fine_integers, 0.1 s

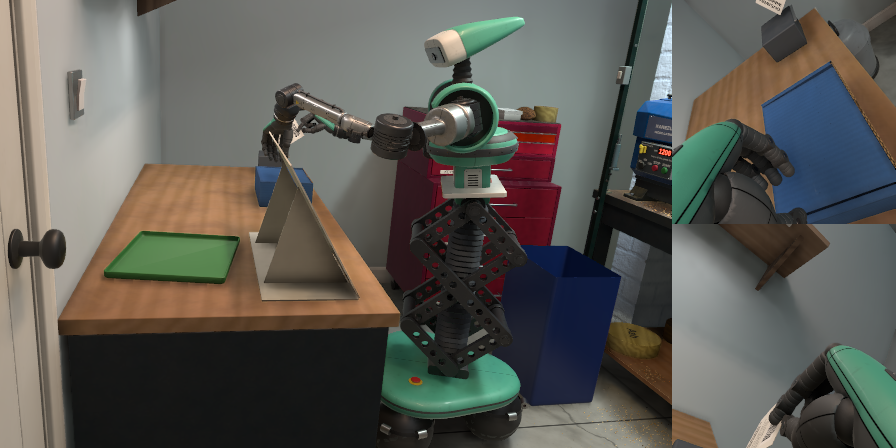R 618 -277 1013, 85 23 -47, 48 0 88, 0, tips 7 47 121, 18 45 123, 6 44 66, -9 40 59, -21 39 53. L 562 216 988, -1 0 -100, -49 87 1, 30, tips 15 -24 124, 21 -70 126, 4 -69 125, -12 -70 122, -28 -72 109. Base. Camera 170 1885 1303, 12 -95 -28, -99 -15 8
61834,-27747,101297,15040,17294,11486,0,745,4672,12088,1784,4471,12266,647,4382,6615,-948,4011,5921,-2102,3909,5314,56225,21642,98751,7856,-30359,-93,2989,1512,-2442,12445,2106,-6951,12571,400,-6911,12525,-1247,-7012,12156,-2761,-7182,10890,0,0,0

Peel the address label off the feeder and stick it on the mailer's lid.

61859,-27785,101269,15034,17289,11490,0,1687,5562,11802,1945,3627,11832,647,4383,6409,-958,4105,5676,-2105,4009,5170,56232,21622,98749,7853,-30358,-95,2985,1517,-2396,12430,2110,-6865,12521,402,-6897,12553,-1250,-7014,12160,-2770,-7175,10893,3,-3,0
